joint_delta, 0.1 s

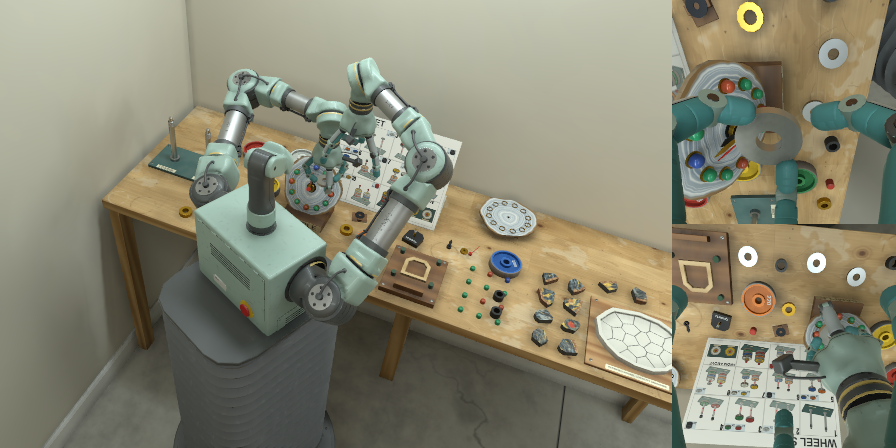R joints 130 4 -87 81 -95 125 129, 374 67 398, 0 -1 -100, 0 100 -1, 142, tips 0 -82 147, 71 41 147, -71 41 147. L joints 110 41 -91 120 -108 113 -85, 396 179 214, 1 -1 -100, -60 -80 0, 48, tips 0 30 136, 30 -13 136, -30 -15 136. Torso joints 362. Base. Camera -619 -761 1409, 54 47 -70, 72 -69 10

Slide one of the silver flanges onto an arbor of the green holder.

R501490500492500501502500t500500500i500500500 L501510500505500500496486t500500500i491501498m509502497 B499503515
